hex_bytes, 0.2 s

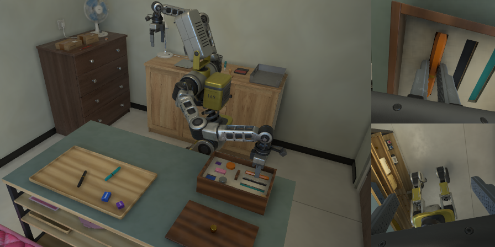R -158 501 1825, 0 100 0, 44 0 90, 110. L 350 839 990, 0 100 0, -42 0 -91, 14. Base. Camera 1747, 2 51 86, 100 -4 0

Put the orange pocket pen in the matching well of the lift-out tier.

8008008008008008000008018028067F780F801FFF800800800
